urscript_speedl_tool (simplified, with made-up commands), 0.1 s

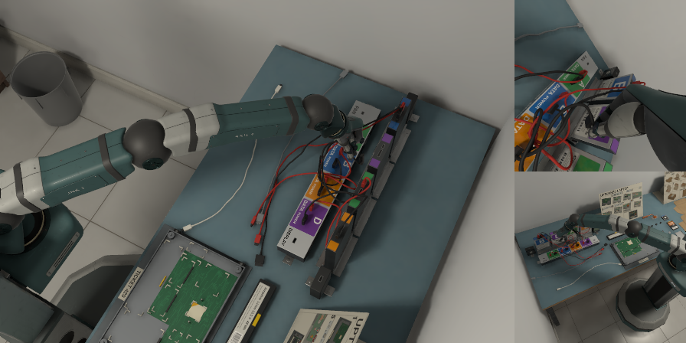R 138 1281 681, 15 91 -38, 63 21 75, 0, tips 16 42 126, 16 57 127, 7 45 63. Base. Camera 1431, -7 89 45, 100 7 0

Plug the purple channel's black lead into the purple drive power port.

speedl(in_tool([-0.009, -0.006, -0.033, -0.03, -0.06, -0.07]), a=5)
rq_move(255)
set_thumb([0.000, 0.000, 0.000])
set_index([0.000, 0.000, 0.000])
set_middle([0.000, 0.000, 0.000])
set_base([0.000, 0.000, 0.00])
